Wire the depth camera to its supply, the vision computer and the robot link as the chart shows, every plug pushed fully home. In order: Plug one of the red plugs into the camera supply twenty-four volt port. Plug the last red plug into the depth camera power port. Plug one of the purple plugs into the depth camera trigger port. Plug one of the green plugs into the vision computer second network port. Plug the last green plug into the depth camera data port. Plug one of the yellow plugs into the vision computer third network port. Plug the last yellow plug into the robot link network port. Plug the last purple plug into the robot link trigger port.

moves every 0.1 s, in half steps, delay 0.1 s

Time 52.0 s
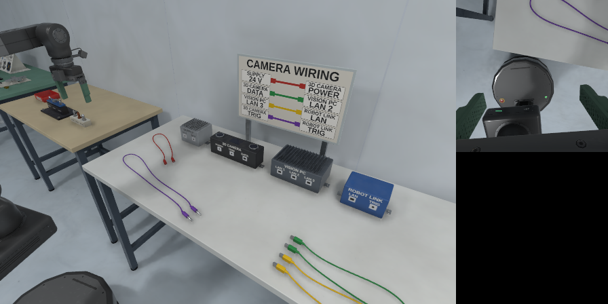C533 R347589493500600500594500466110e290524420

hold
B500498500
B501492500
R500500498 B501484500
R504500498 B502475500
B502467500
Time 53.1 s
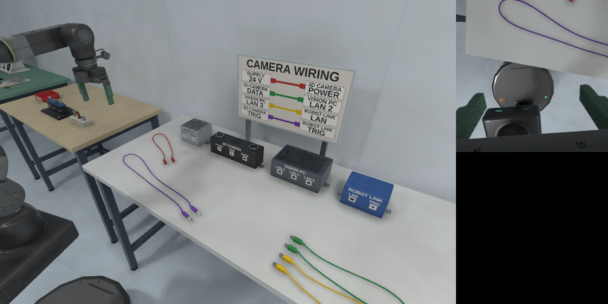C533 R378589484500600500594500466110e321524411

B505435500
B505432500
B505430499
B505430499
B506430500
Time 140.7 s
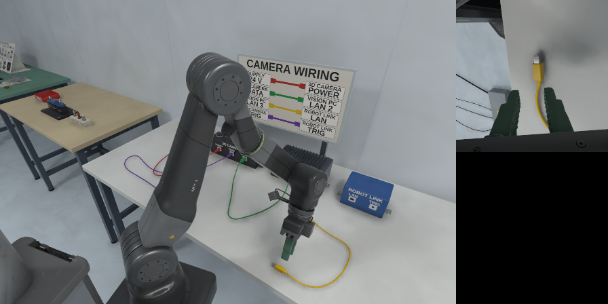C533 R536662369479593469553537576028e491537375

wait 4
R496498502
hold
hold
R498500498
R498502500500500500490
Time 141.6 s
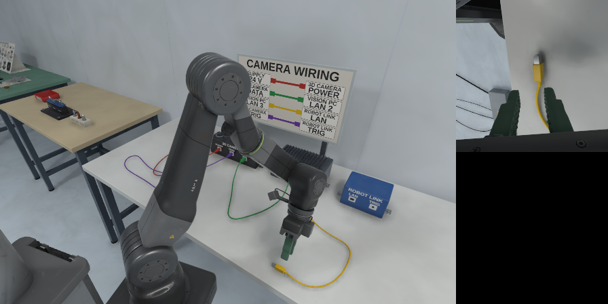C533 R536662369479593469553537576028e491537375

R492516502
R488532502
R488542502
R490544502
R492534502
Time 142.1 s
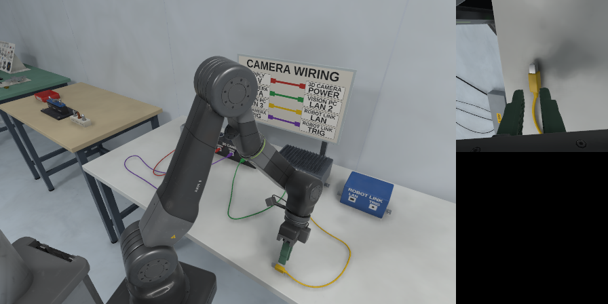C533 R534671369479593469553537576018e496540379

R494522500
R496518500
R498516500
R496508498
R494504494
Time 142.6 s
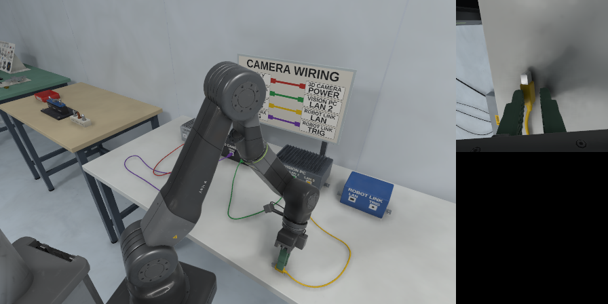C533 R534676369479593469553537576018e499542381

R492504492
R492504492
R492506492
R492508492502500498500
R494508494510500492500
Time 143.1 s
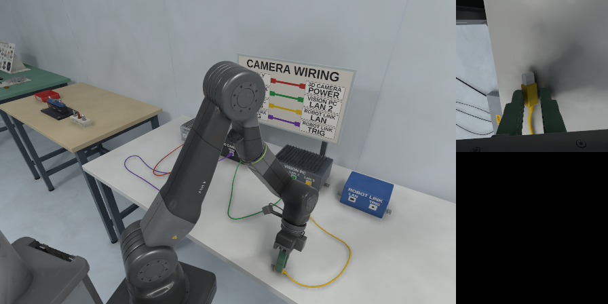C533 R532676367479593469553537576019e499542380

R496508496516500488500
R496502496512500492500
hold
hold
hold
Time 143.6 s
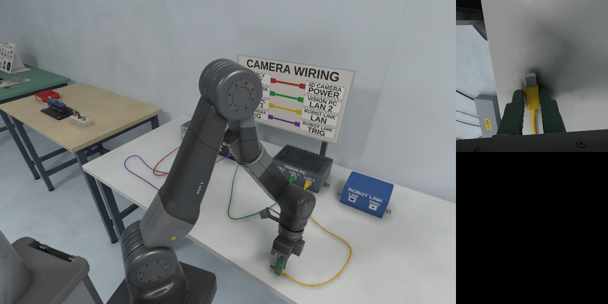C533 R532677367484596477554528579018e497540377

R496500500512500490494
R496500498522500483500
R496500496524500483496
R496502496520500487504
R496502498514500490509
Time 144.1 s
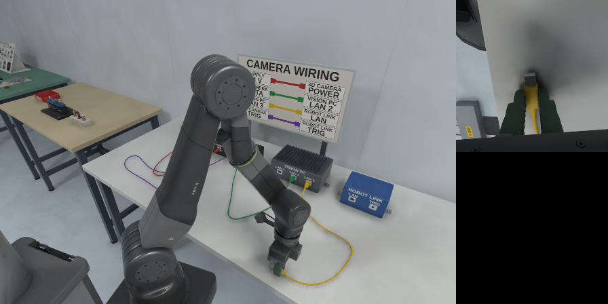C533 R531677366495600493557509582014e493537371

R498502500508500494500
R498504500
R498504500
R498504500
R498506500
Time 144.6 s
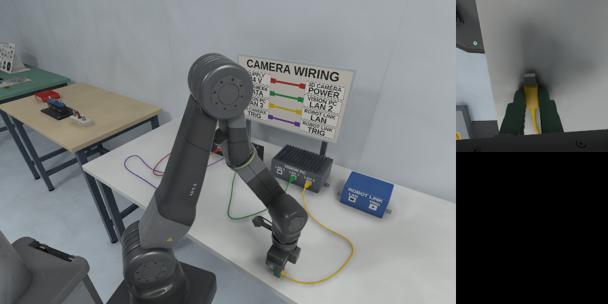C533 R531678366498600497557504582015e492536370

hold
hold
hold
R498502500500500500490
hold
hold
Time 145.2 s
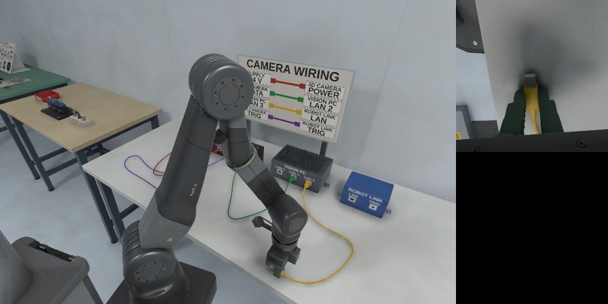C533 R531678366498600497557503582015e492536370

hold
R500492502
R504476506
R518458518498506500500
R539444537500518500500
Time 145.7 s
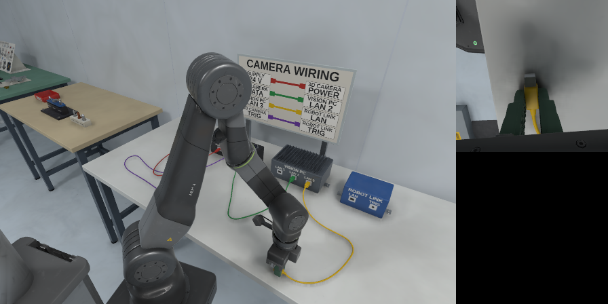C533 R532675367498600497557504582014e489534369

R557442551500532500500
R565452558500548500500
R568464562502556498500
R572474562502558498500
R574480560502560498500
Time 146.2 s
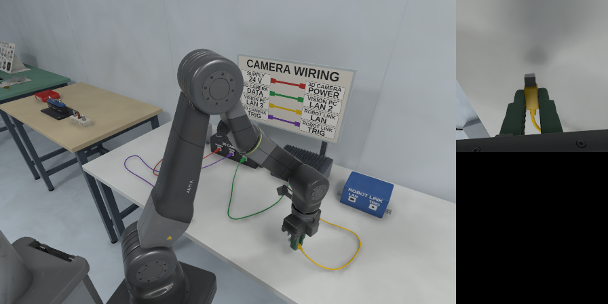C533 R549662382497600498585503553014e490536373

R574484560502560498500
R576488560500558498500
R579494558500558498500
R579500556500560498500
R579504554500560496500
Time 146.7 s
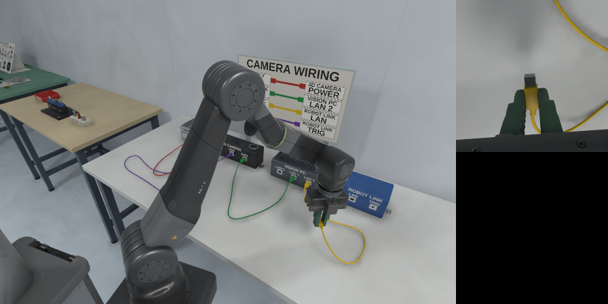C533 R571659398498600500600502499014e502545381

R581510554500560496500
R579516554500558498500
R575522552500552498500
R569524552500542498500
R559522550502528498500
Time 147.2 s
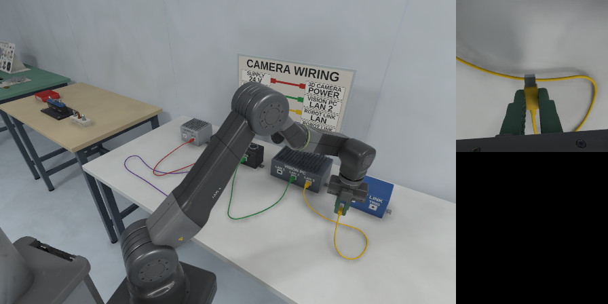C533 R593664413499600499586500449014e517561391

R545522543502512498500
R531516533
R519510523500500498500
R510504512
hold
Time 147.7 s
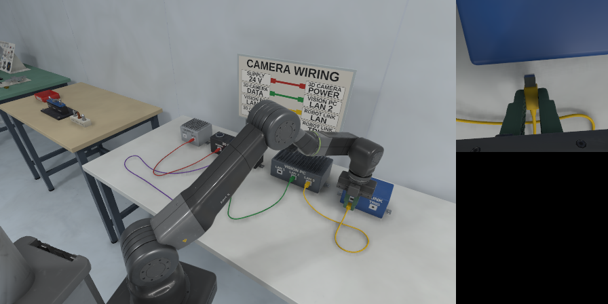C533 R603669423500600500581500441014e523571396

R498500500
hold
hold
R498498502
R500500506
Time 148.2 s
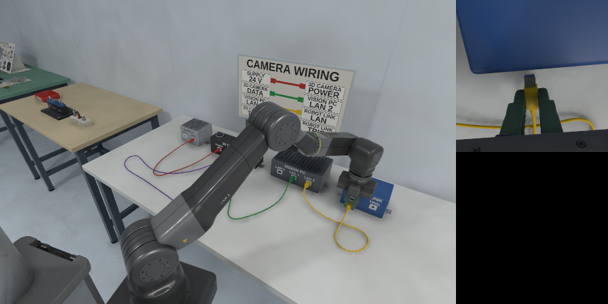C533 R603669423500600500581500441014e523571396

R502502508
R502504508
R502502508
R502500508
R504498508
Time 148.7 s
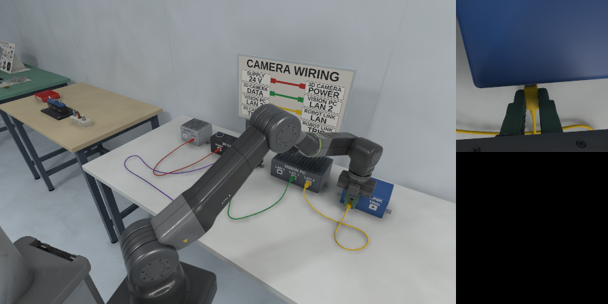C533 R605670426500600500581500441014e524574398

R504498508
R504498506
R504496506
R504496508502500498500
R506500510
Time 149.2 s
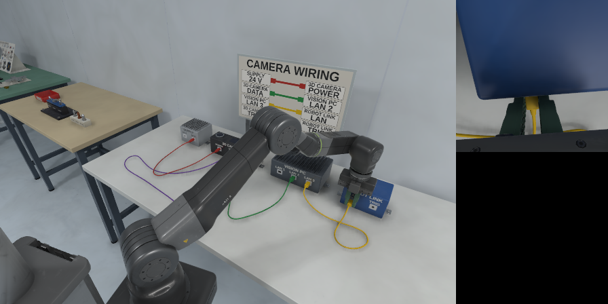C533 R606670428500600500581500441014e525576399

R506500510
R506500510
R508500512
R508500514
R508500514
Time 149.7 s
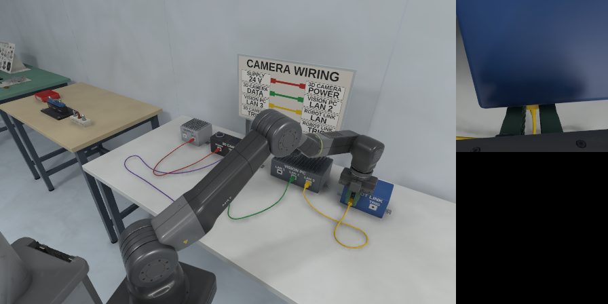C533 R607670430500600500581500441014e526578400

hold
hold
R500500504
R500500502
hold
hold
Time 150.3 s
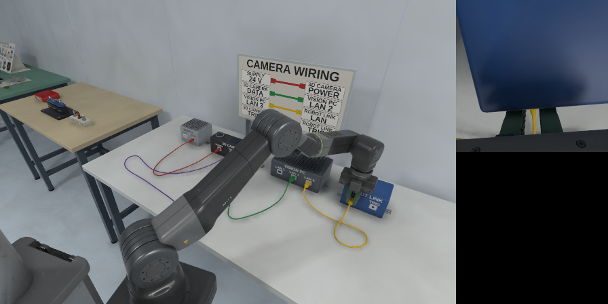C533 R607670430500600500581500441014e526578400

R498498500500500500500
hold
hold
hold
R498498498
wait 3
R498498498500500500514
hold
hold
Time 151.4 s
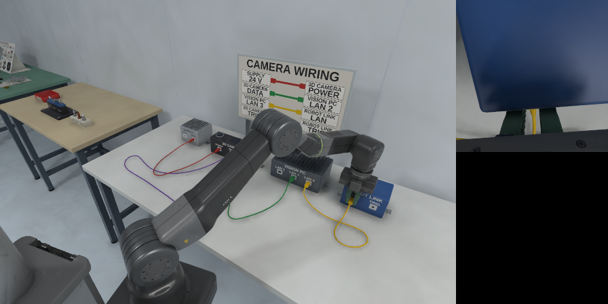C533 R607670430500600500581500441014e526578400

hold
hold
R494486498
R490470494
R466456485
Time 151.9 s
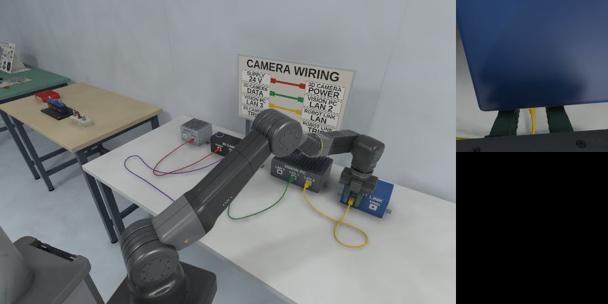C533 R607668429500600500581500441028e525576399

R437452474
R407458476502508498500
R384472481502520498500
R376484487502532498500
R380492493502540498500
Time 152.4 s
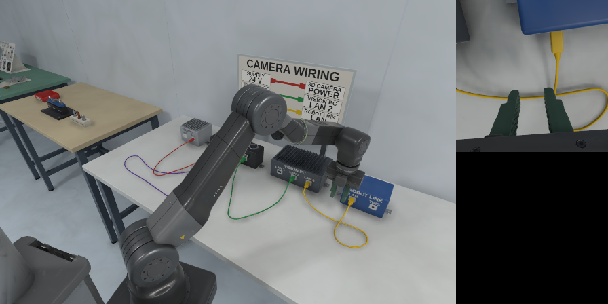C533 R585659424502600501574500433028e506552393

R382494497504546496500
R384496499504548496500
R384496501502548496500
R384498503502548496500
R384498503502548496500
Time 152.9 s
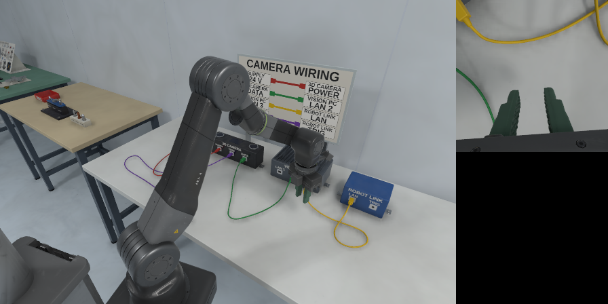C533 R553658424507600502539500408028e485538389

R384498503502548496500
R384500505500548496500
R384500505500548496500
R384502505500548496500
R384502503500548496500
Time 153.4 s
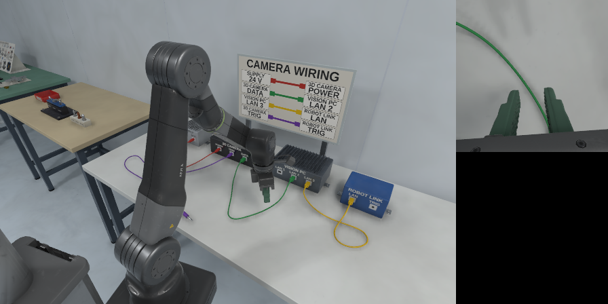C533 R522658425512599499494500400028e466531385

R384504503500548496500
R384504505500548496500
R384506505498548496500
R384506503498548496500
R384508503498548496500
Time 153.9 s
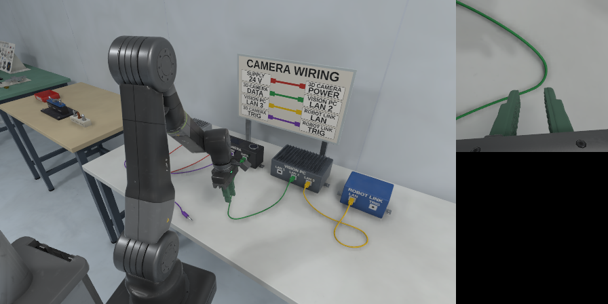C533 R490659426516598492451500413028e452529383

R384510505498546498500
R388512503496536500500
R396512503498526500500
R412512504500516502500
R430512502
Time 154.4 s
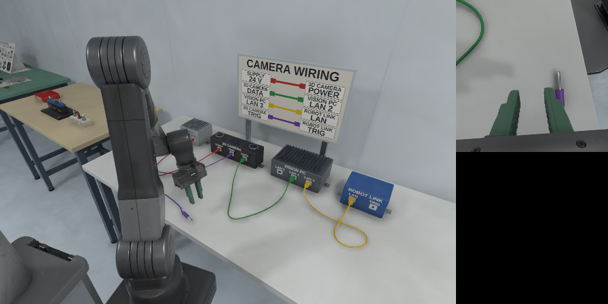C533 R460662427515598485425501433028e441529385

R450510503
R468506501
R484504502
R494502500
hold
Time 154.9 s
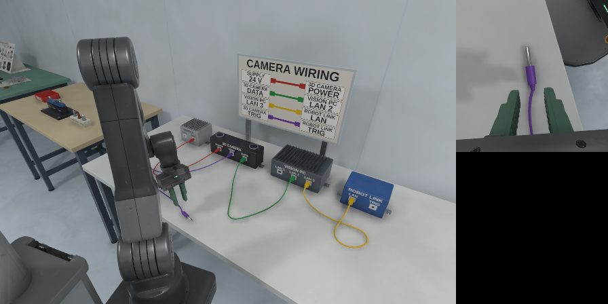C533 R450665428514598485424500435028e437530386

R500498500500500500500
hold
hold
hold
R502500498
R504500498
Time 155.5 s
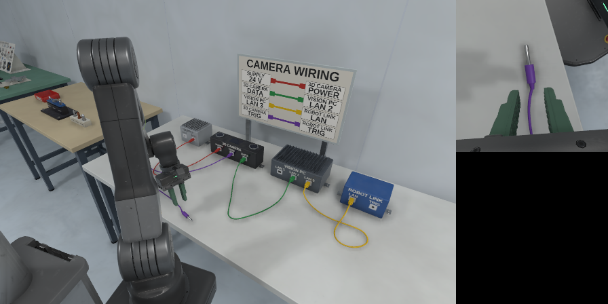C533 R450664428514598485424500435028e437530386

hold
hold
R506512492500498500500
R512524486500496500500
R516534484498494500500
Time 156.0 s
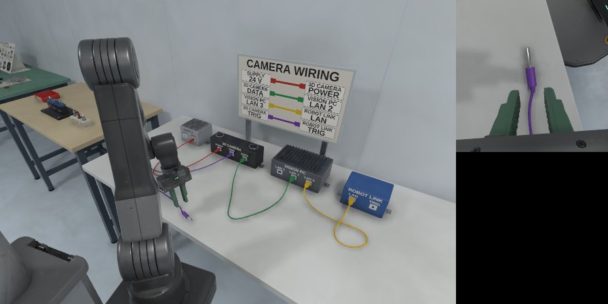C533 R451667426514598485425500433028e437531388

R516540484500492500500
R510540490
R504532494
R500522498500500500500
R500514498
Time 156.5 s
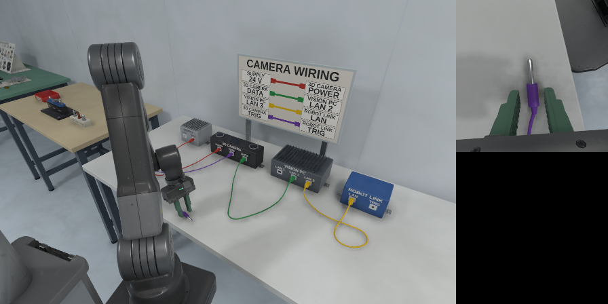C533 R454677424514598485428500431028e436535398

hold
hold
hold
R500500498500500500472
hold
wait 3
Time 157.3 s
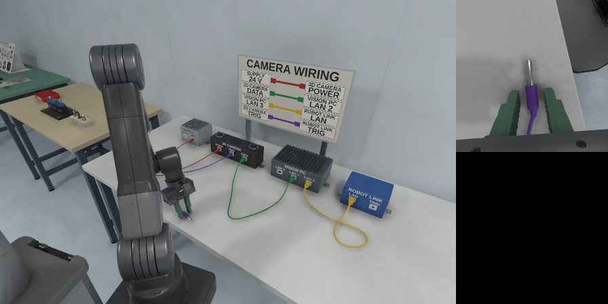C533 R453677424514598485428500431014e436535399

hold
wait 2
R506490500
R512474500
R534456499500498500500
R568446500500492500500
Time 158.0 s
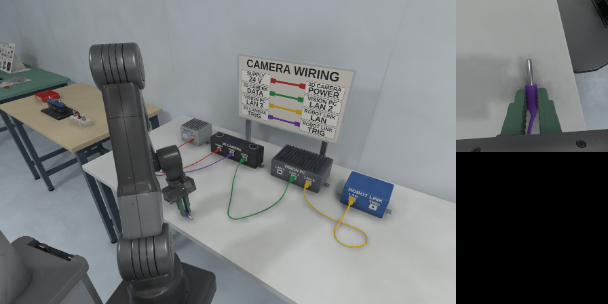C533 R455674424514598485428500431012e439532393

R596446500500482500500
R612454501500472498500
R620462499500464498500
R622468497500458498500
R622474497500456498500
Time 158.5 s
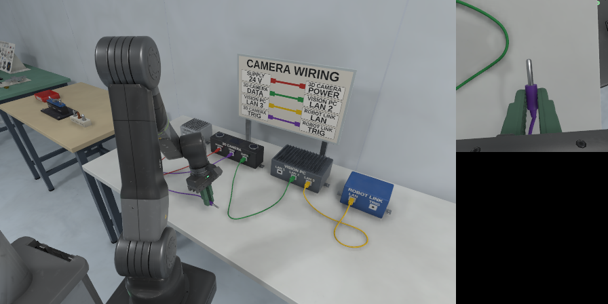C533 R483661425517598489446500416012e451529383

R620480495500454498500
R620484491500454498500
R622488489500454498500
R622492487500456498500
R622494485500456498500
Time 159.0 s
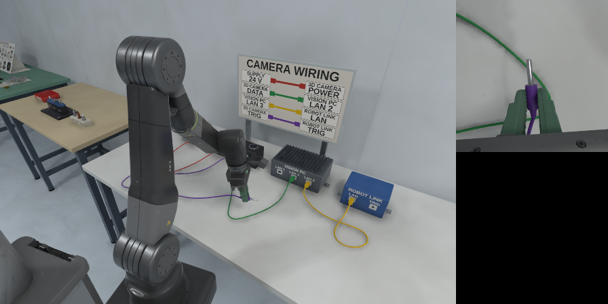C533 R517656422519598497486500401012e464530382

R620496483500454498500
R619500481500454498500
R619502479500456498500
R619506475500456498500
R619508475500454498500
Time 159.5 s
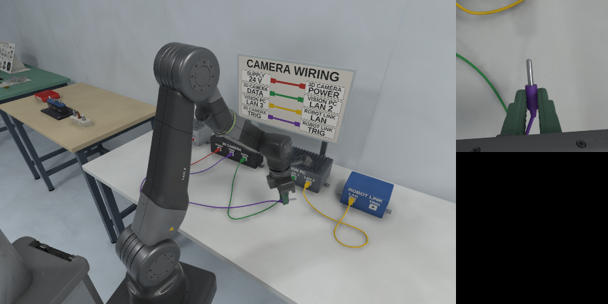C533 R549656417519598506528501404012e482535383

R617510475500454498500
R615512473500456498500
R615514473500456498500
R615514475500456498500
R615518479500458498500
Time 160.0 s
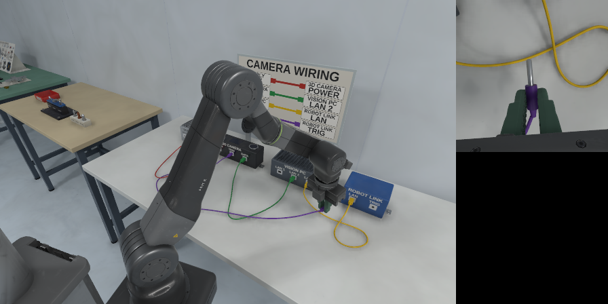C533 R582660410515598514565500424012e505547383

R610520483500466498500
R602522489500478498500
R586522498500488498500
R568522508
R548516513
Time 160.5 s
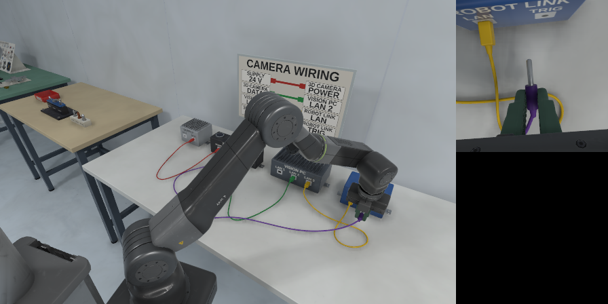C533 R610666408512598517581500441012e524565384

R528510515
R512504510
R502500504500500500500
hold
hold
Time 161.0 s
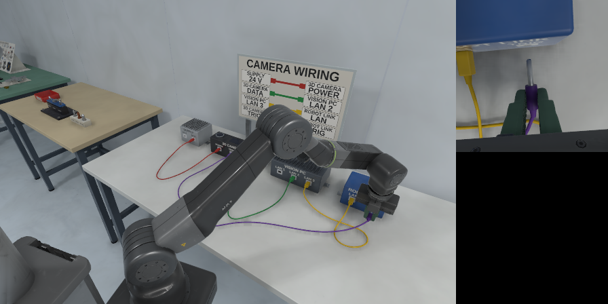C533 R616669410512598517581500441012e527569385

hold
hold
R496496500
R494496500
hold
R498498498
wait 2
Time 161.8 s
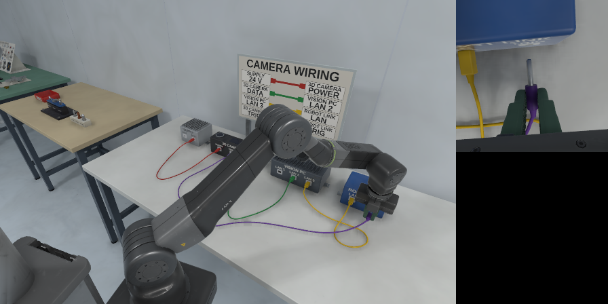C533 R615668410512598517581500441012e527569385

R500500502
R504502504
R506502504
R506500506
R504498508
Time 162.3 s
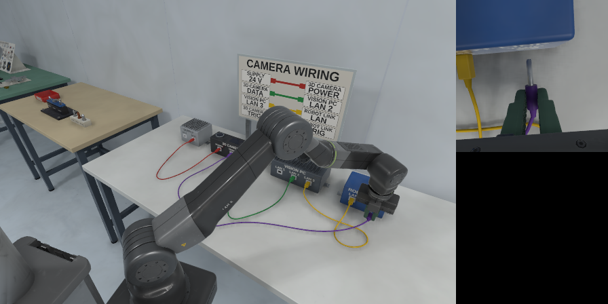C533 R617669411512598517581500441012e528570386

R504496508
R504498506
R504498506
R504498508
R504496508
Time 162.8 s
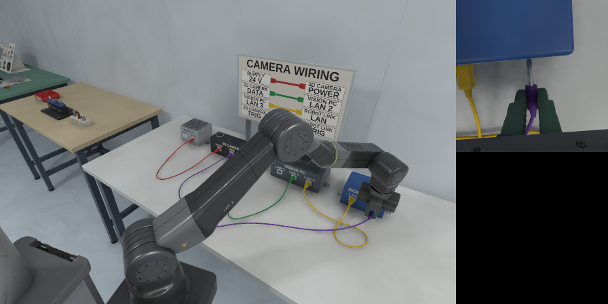C533 R618669414512598517581500441012e529572387

R506498510
R506498508
R504498506
R504498508
R506498510
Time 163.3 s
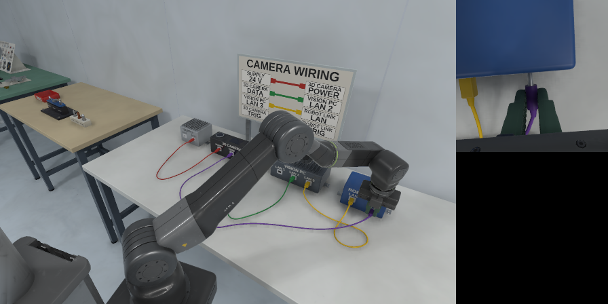C533 R620669416512598517581500441012e530574388

R508498510
R506498508
R506498508
R508498512
R510500514
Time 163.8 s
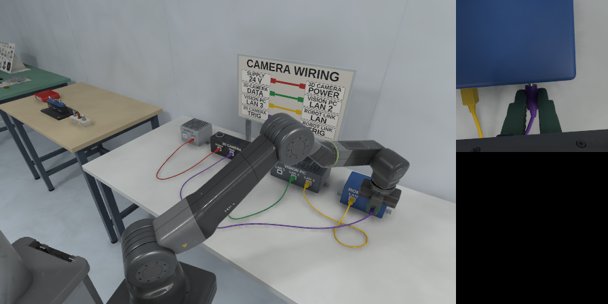C533 R621669417511598516581500441012e531577389

R512500516502500496500
R512500514
R508498512
hold
R504498506
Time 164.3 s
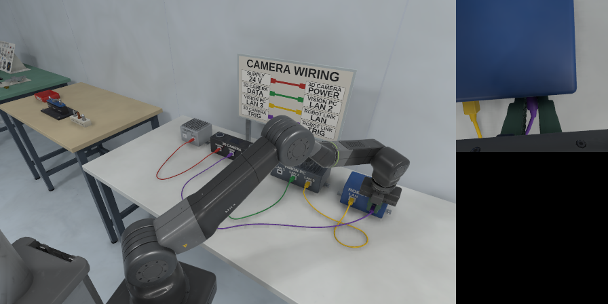C533 R622669419511598516581500441012e531578390

R502498502
R500498500
hold
R498498500500500500500
hold
hold
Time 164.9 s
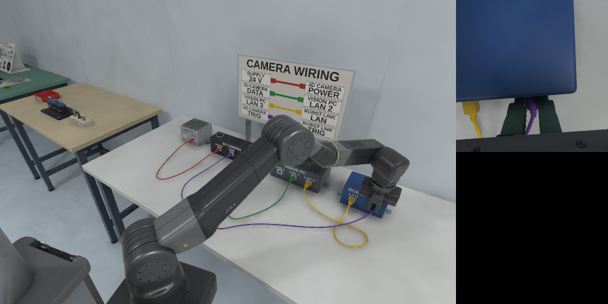C533 R622669419512598516581500441012e531578390

hold
hold
hold
hold
R498498498500500500538
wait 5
R496492498
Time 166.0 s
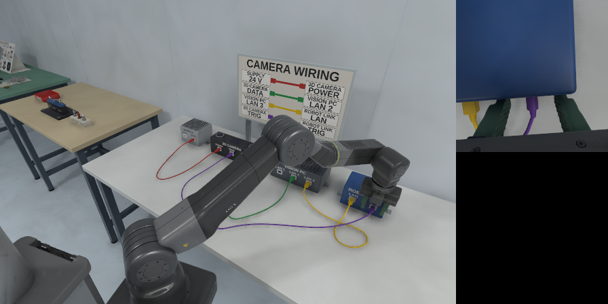C533 R622669419512598516581500441050e531578390

R494478496
R490460488
R479436471
R467416455
R454412439
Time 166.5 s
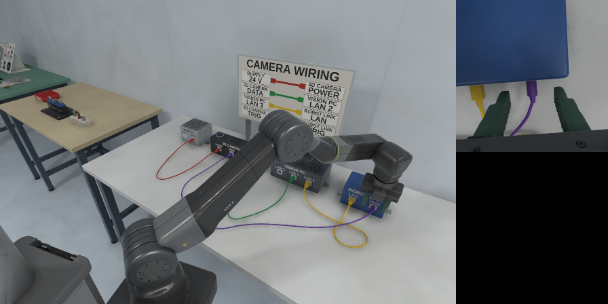C533 R619659415512598516581500441050e525567386

R446418429
R446432429500500500500
R450446433
R457460445
R467470455
